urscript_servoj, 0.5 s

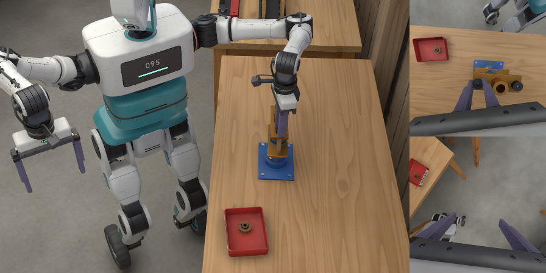R joints -31 138 40 66 127 -104 10, 472 -407 1193, 0 0 -100, 0 -100 0, 128. L joints 103 55 -85 99 -80 104 -63, 457 287 1032, 0 -1 -100, -95 32 0, 27. Torso joints 345. Camera 1532 -491 2301, -64 31 -70, 45 89 -2
servoj([-0.5377, 2.4070, 0.7013, 1.1472, 2.2240, -1.8172, 0.1671]) # right
rq_move(0) # right
servoj([1.7906, 0.9551, -1.4781, 1.7258, -1.3959, 1.8124, -1.1008]) # left
rq_move(201) # left
set_torso([0.345])

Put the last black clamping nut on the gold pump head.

servoj([-0.5381, 2.4085, 0.7017, 1.1459, 2.2245, -1.8179, 0.1672]) # right
servoj([1.7575, 0.9488, -1.4382, 1.7219, -1.4135, 1.8359, -2.1424]) # left
rq_move(254) # left
